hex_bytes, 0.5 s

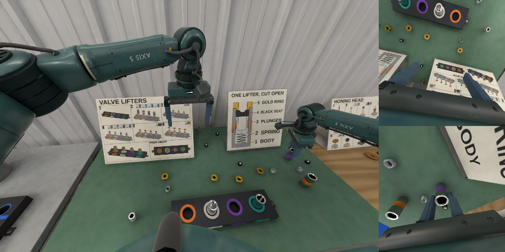R 485 455 392, 16 99 -4, 23 1 97, 30. L -2 238 333, 0 100 0, -99 0 -12, 110. Base. Head -7 38. Camera 511, 0 62 79, 100 0 0

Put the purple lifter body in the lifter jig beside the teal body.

A815096537FD801875FFF800800800800800800000800800800800800
